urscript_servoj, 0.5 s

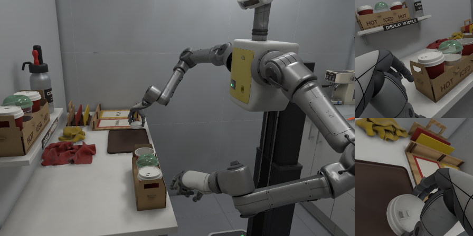R joints 36 81 -80 110 20 -57 114, 544 -513 926, 0 0 -100, 77 -64 0, 70, tips 12 10 134, 25 96 136, 7 97 135, -11 93 131. L joints -20 58 -12 106 -63 26 127, 429 321 963, 18 -50 -85, -87 33 -37, 47, tips 12 -8 134, 16 -94 136, 6 -47 81, -11 -36 72. Torso joints 877. Base. Camera 622 1126 1505, -19 -93 -31, -98 19 2
servoj([0.6286, 1.4144, -1.3932, 1.9158, 0.3422, -0.9883, 1.9967]) # right
rq_move(82) # right
set_thumb([0.012, 0.010, 0.134]) # right
set_index([0.025, 0.096, 0.136]) # right
set_middle([0.007, 0.097, 0.135]) # right
set_ring([-0.011, 0.093, 0.131]) # right
servoj([-0.3489, 1.0048, -0.2078, 1.8537, -1.0939, 0.4486, 2.2124]) # left
rq_move(140) # left
set_thumb([0.012, -0.008, 0.134]) # left
set_index([0.016, -0.094, 0.136]) # left
set_middle([0.006, -0.047, 0.081]) # left
set_ring([-0.011, -0.036, 0.072]) # left
set_torso([0.877])
set_base([0.000, 0.000, 0.0000])

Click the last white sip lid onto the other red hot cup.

servoj([0.7215, 1.3588, -1.4068, 2.1424, 0.3361, -1.1843, 1.9507]) # right
rq_move(119) # right
set_thumb([0.010, 0.026, 0.132]) # right
set_index([0.024, 0.086, 0.136]) # right
set_middle([0.007, 0.091, 0.134]) # right
servoj([-0.3494, 1.0067, -0.2076, 1.8556, -1.0943, 0.4474, 2.2144]) # left
set_thumb([0.011, -0.008, 0.134]) # left
set_index([0.016, -0.094, 0.135]) # left
set_middle([0.006, -0.046, 0.080]) # left
set_base([0.000, 0.000, -0.0002])
